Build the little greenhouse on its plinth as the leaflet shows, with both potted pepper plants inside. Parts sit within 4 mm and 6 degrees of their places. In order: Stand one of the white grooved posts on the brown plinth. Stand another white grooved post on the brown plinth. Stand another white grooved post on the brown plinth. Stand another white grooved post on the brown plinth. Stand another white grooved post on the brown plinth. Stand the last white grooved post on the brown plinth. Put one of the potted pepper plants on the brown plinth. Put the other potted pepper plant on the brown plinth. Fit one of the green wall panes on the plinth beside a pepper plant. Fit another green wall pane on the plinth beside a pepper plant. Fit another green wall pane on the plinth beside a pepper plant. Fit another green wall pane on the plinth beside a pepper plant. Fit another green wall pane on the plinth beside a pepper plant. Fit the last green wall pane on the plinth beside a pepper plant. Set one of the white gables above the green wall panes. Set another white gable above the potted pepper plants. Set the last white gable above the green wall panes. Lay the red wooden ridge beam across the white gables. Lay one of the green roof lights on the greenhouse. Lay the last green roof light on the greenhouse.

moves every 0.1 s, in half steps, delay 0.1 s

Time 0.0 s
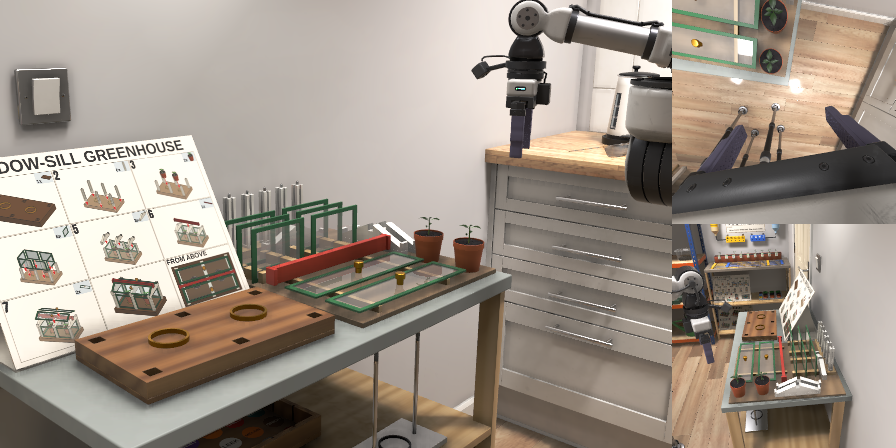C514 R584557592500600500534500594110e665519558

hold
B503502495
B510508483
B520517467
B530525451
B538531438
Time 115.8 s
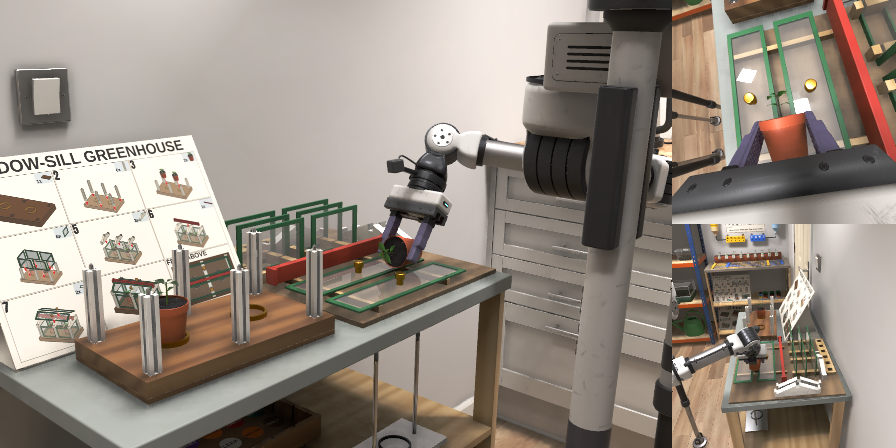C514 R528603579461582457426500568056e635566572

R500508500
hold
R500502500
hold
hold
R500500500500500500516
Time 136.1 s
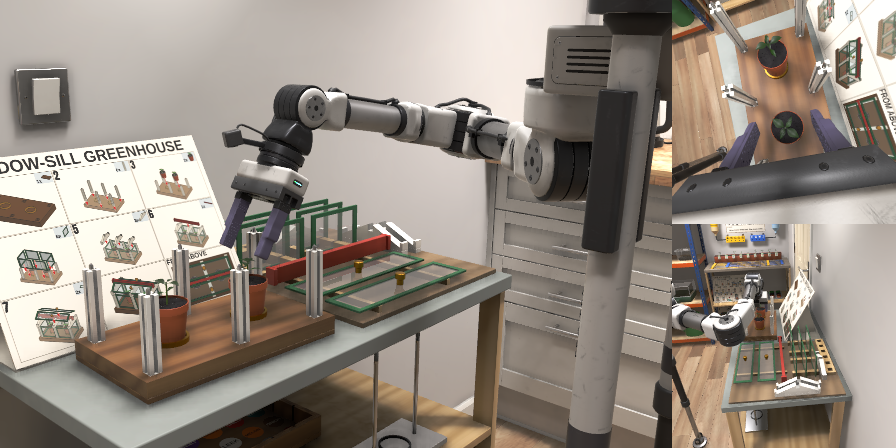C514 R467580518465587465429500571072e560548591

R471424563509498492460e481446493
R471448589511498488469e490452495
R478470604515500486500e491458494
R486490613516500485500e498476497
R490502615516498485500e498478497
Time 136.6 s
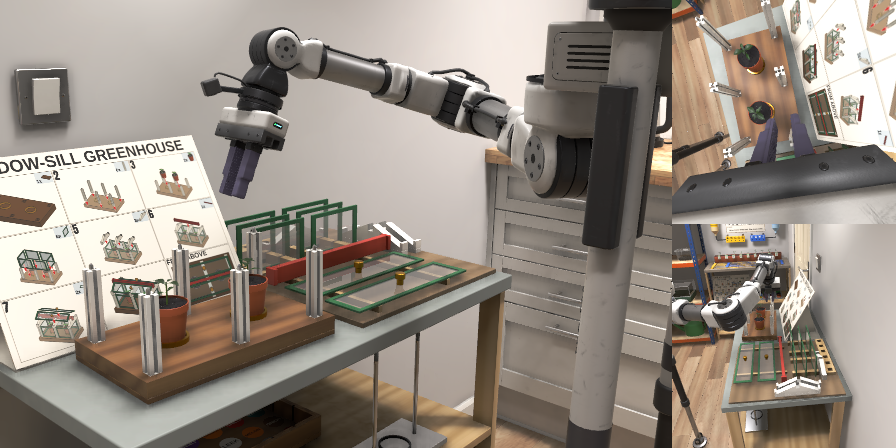C514 R461565538474592473428500570020e556535590

R494512617516498485500e498480497
R496520618516500485500
R500524616516500485500
R501526615516498485500
R501530615518498487500e488492496
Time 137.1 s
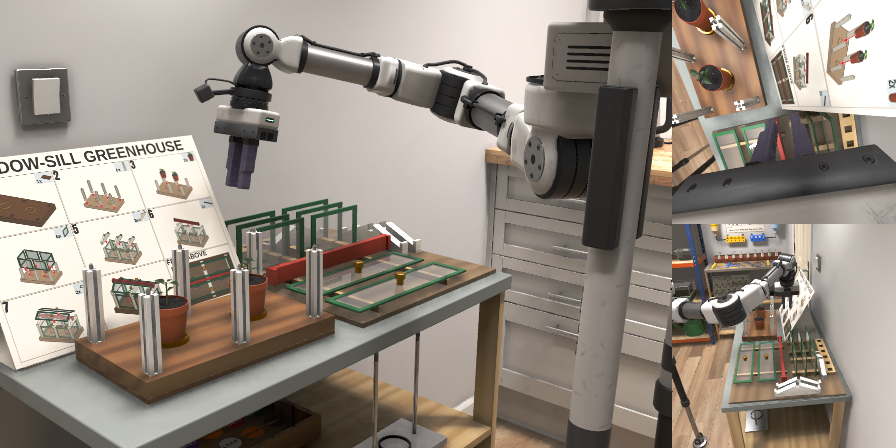C514 R460569567486598485427501569020e555532589

R503536614518500487500e485492495
R504544608516500488500e488498496
R505550598516500488500
R504554573511498491500
R503552546507498493500
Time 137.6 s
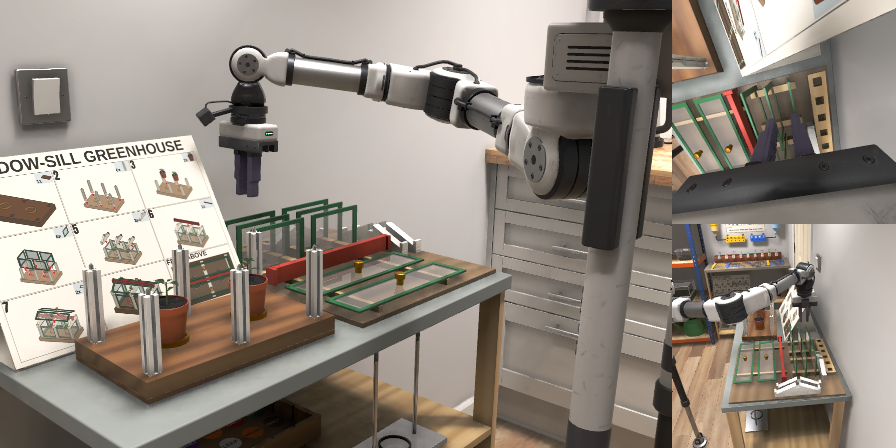C514 R461580594498600497427500568020e551532588

R501538521
R500518507
R499504503
hold
hold
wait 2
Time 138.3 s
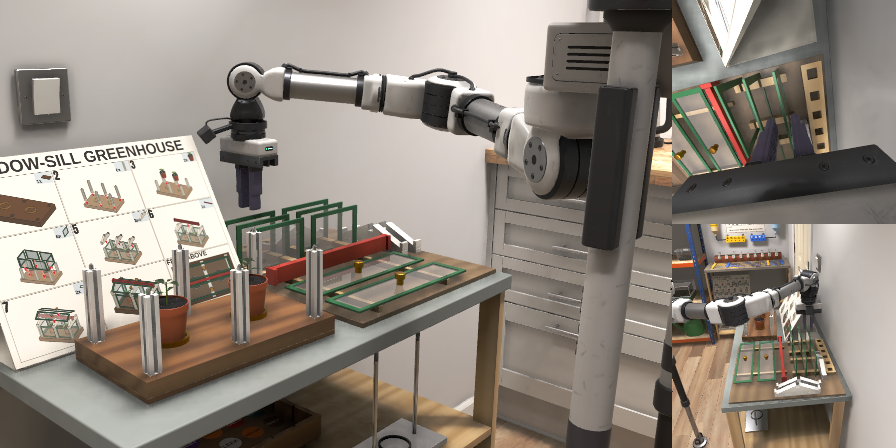C514 R461585597499600499426500567020e550535588

R500512500
R498526501502502499500
R498544501
R498550501e501518502
R500548500
R501536502501500502500
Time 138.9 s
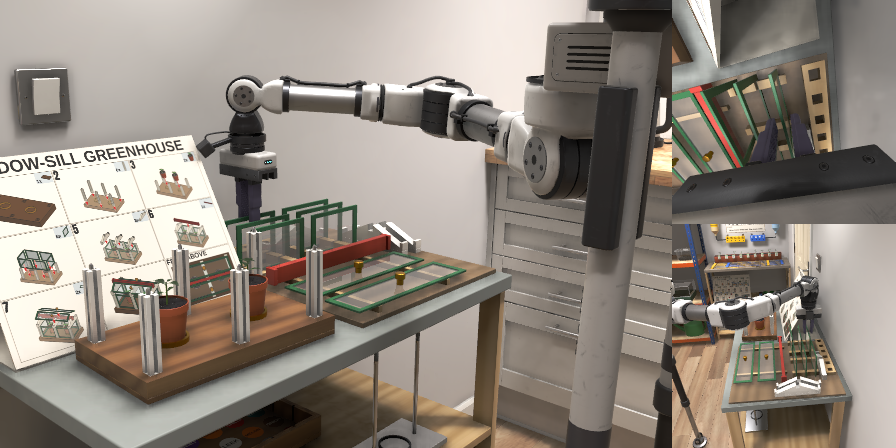C514 R461594597500600500427500568020e550539589

R500522500
hold
hold
R500500500500500500480
hold
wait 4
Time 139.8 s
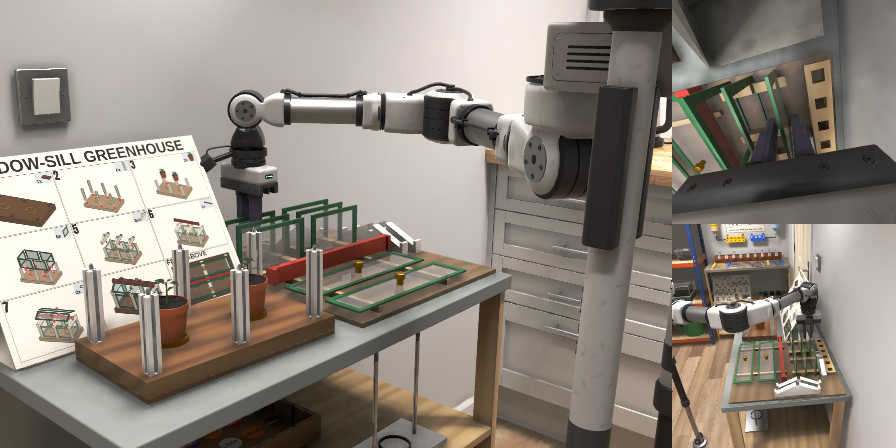C514 R461598597499600500427499568020e551540589

hold
hold
hold
hold
R500482500
R500462500
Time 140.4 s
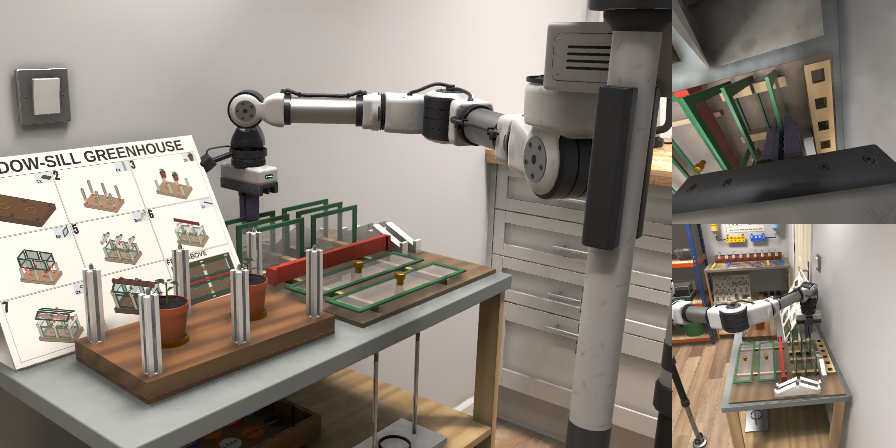C514 R461597597499600500427500568003e551540589

R500442500
R501434497e495464496
R506420494500504500500e500454496
R513408487500508500500e510452496
R528402473500514500500e521450499
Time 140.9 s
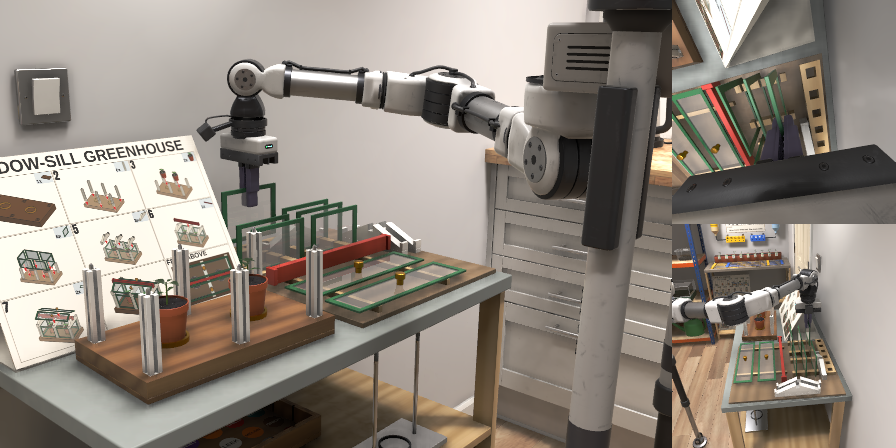C514 R461581597499600500428499569003e551533588

R536406456500520500500e531450500
R538418433499528498500e534450498
R533434413499534498500e526456496
R519450398499538498500e509462492
R506462390498540501500e495468489
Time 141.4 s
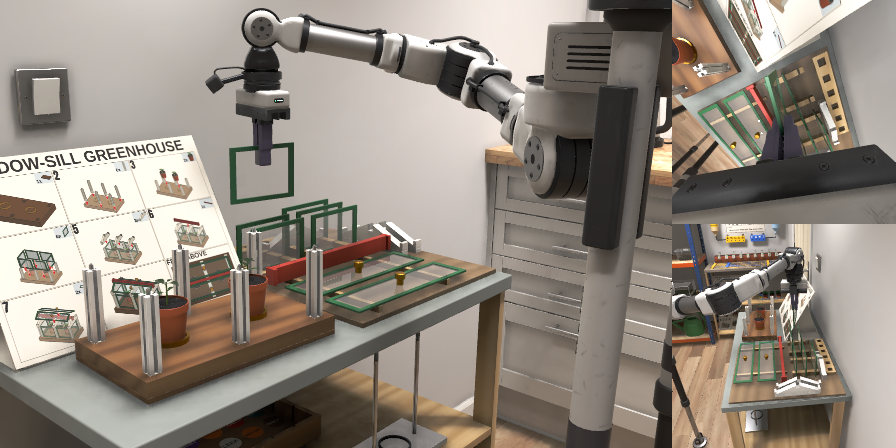C514 R470560579500600501448499585003e558519587

R492474387498542501500e478470483
R484484387497542499500e466470479
R475488388499540498500e452472473
R470494392500540500500e448472469
R465498392500540500500e444478467
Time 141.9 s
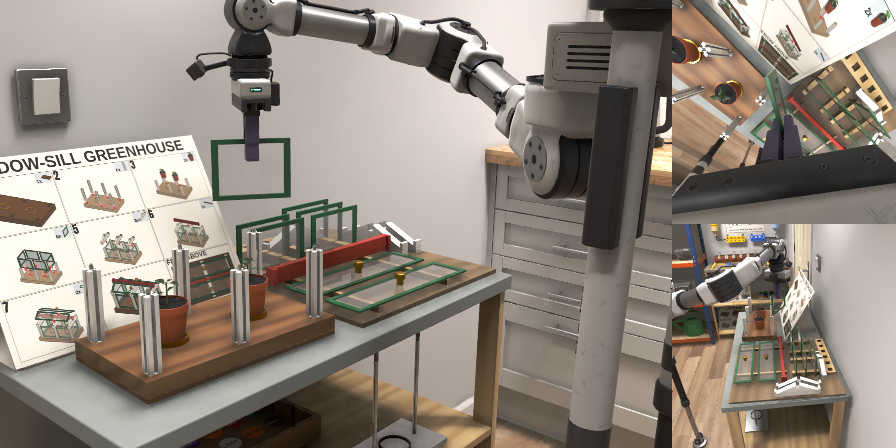C514 R466556551500600501480499598003e549512582

R462500394498540501500e439478463
R459504393498540501500e430498464
R457506397498542501500e423512461
R454508397500542500500
R452506398500540500500
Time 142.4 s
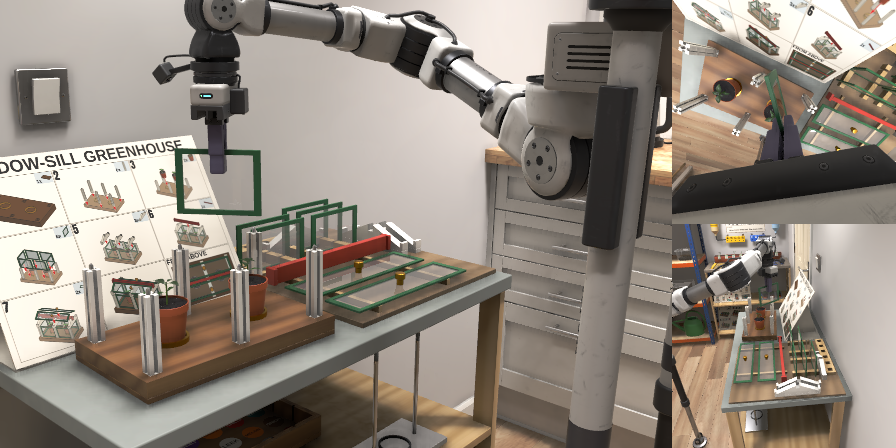C514 R456556528500600500512500599003e535510574

R450506399500540500500
R449506400499540503500
R447510401499542503500e430512433
R447510401499540503500e432516429
R448512403498540501500
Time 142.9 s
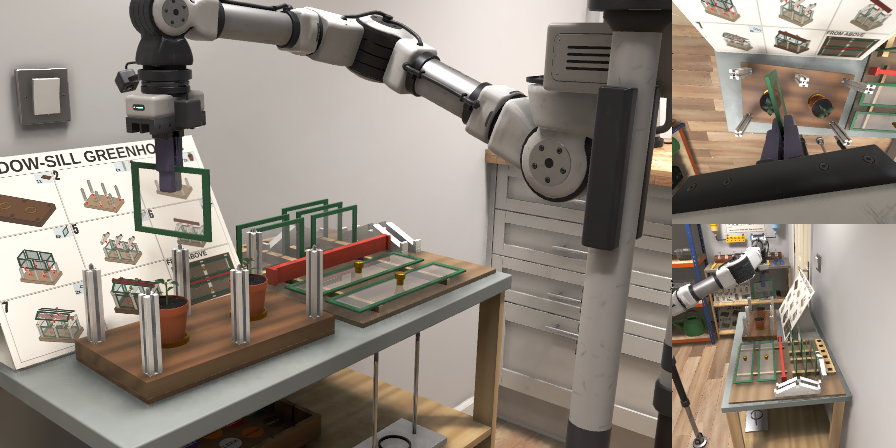C514 R442559500501600500549500587003e513512555

R449512407500538500500
R455516422500534500500
R464518440499526503500
R478514464499516503500e485502469
R489506483
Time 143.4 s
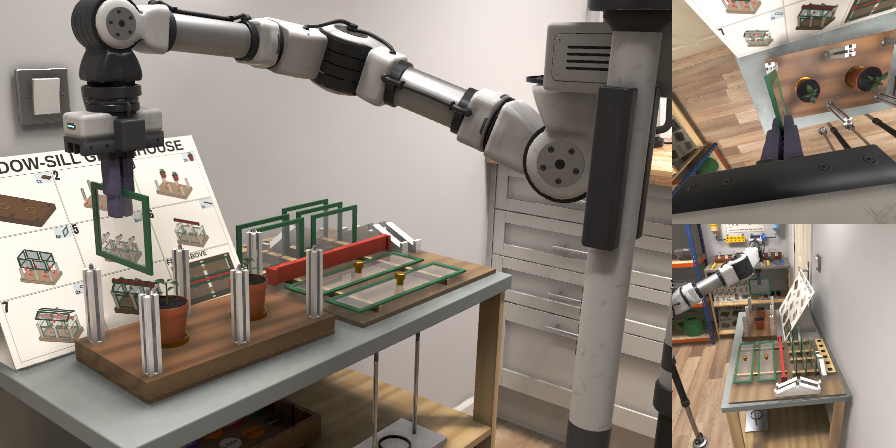C514 R433562483500600500569500572003e503515540

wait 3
R500500500
hold
hold
R500514500
R502524499499500498500
R503530501
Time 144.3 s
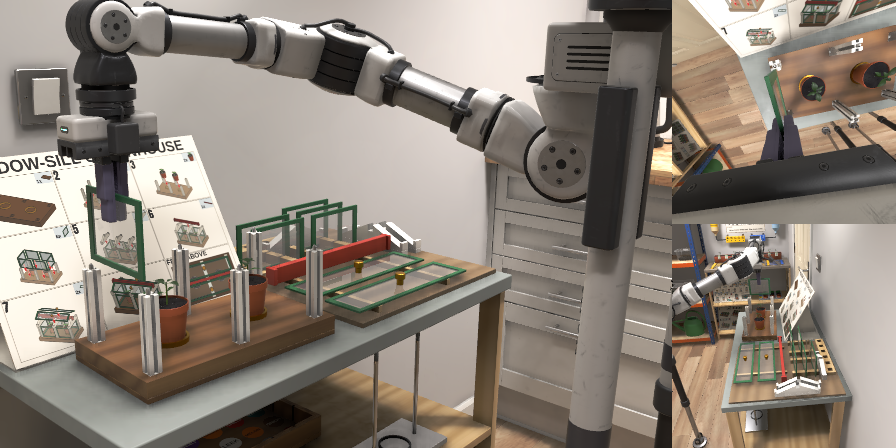C514 R432564482500600500570500571003e502516538

R500522500
R500514500
hold
hold
hold
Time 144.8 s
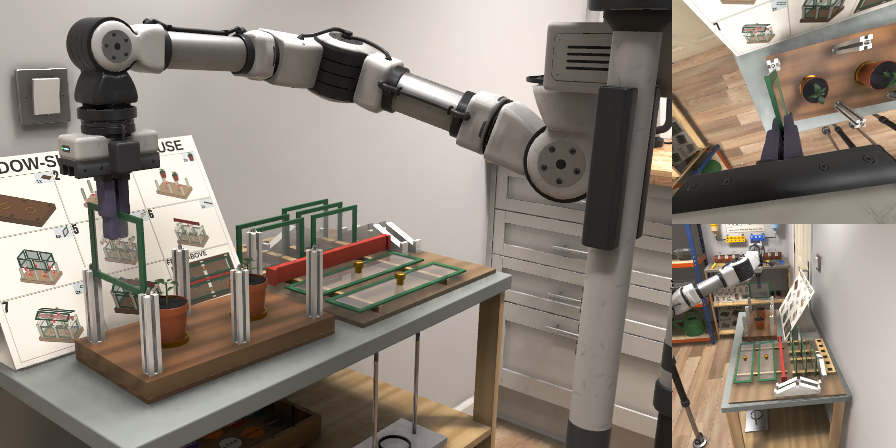C514 R432568482501600499570500571003e501517539

R500514500
R500532500
R500556500e495524508
R498570501e496526509
R500576500e496530509
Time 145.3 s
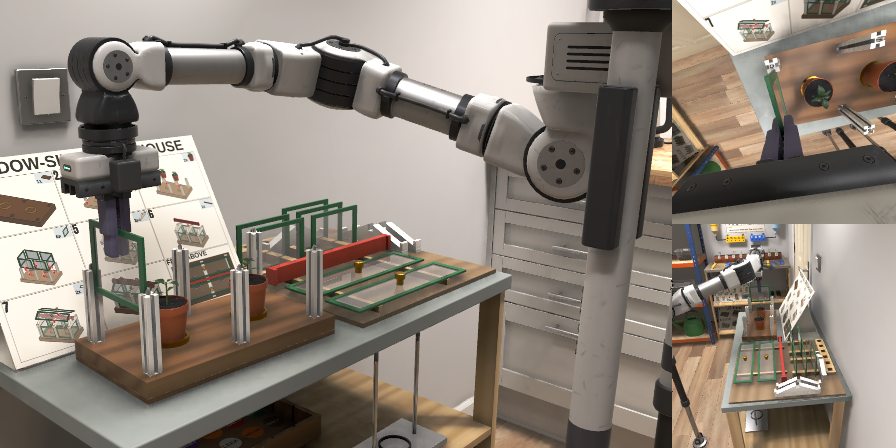C514 R432576482501600499570500571003e501520540

R500570500e495532508
R500558500e497528507
R500542500
R500528500
R500518500
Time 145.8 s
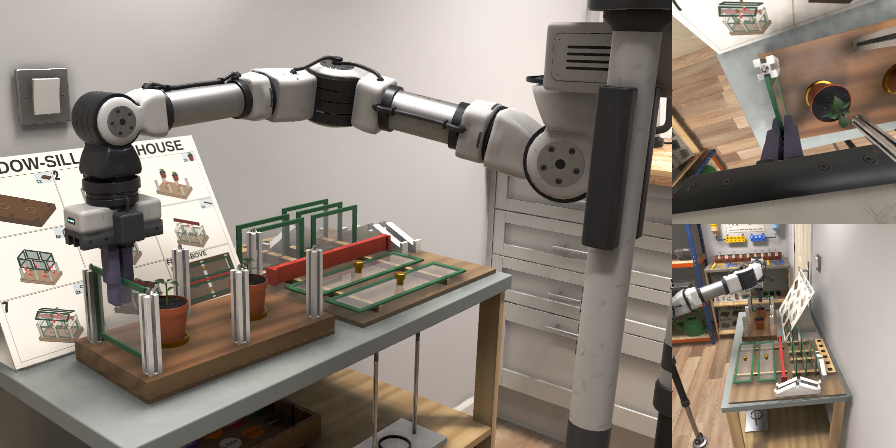C514 R432590482501600499570500571003e500527541

R500510500
hold
hold
R500502500500500500515
hold
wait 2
